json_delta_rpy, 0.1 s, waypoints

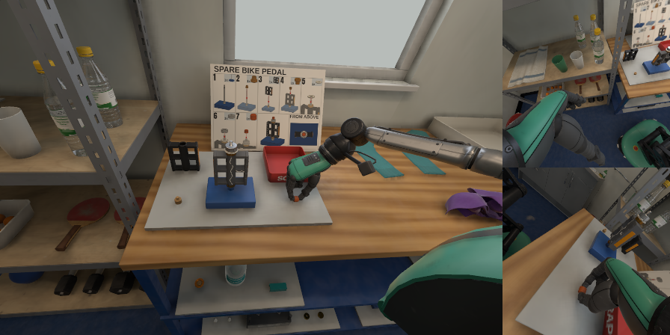R 425 -367 871, 0 1 -100, 37 93 1, 1, tips 15 35 124, 16 59 125, 7 45 64, -10 42 57, -21 41 52. L 401 346 1209, -31 -29 -91, -95 13 29, 96, tips 15 12 123, 21 -106 124, 4 -106 125, -13 -107 122, -28 -104 102. Base. Head -28 32. Camera 143 -42 1289, 67 -40 -63, -47 -88 7

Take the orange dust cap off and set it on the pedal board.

{"right": {"position": {"x": 0.2, "y": 0.0, "z": 0.0}, "rotation": {"roll": 0.0, "pitch": 0.0, "yaw": 0.5}, "grip": 0.00, "thumb": {"thumb_x": -0.8, "thumb_y": -0.2, "thumb_z": 0.0}, "index": {"index_x": 0.0, "index_y": 1.0, "index_z": 0.0}, "middle": {"middle_x": -0.1, "middle_y": -0.1, "middle_z": 0.7}, "ring": {"ring_x": -0.1, "ring_y": 0.1, "ring_z": -0.1}, "little": {"little_x": 0.1, "little_y": -0.5, "little_z": 1.3}}, "left": {"position": {"x": -0.8, "y": 0.2, "z": 0.0}, "rotation": {"roll": 0.0, "pitch": -0.1, "yaw": 0.0}}, "base": {"forward": 0.3, "left": 0.4, "turn_left": 0.0}, "head": {"pan": 0.0, "tilt": 0.5}}
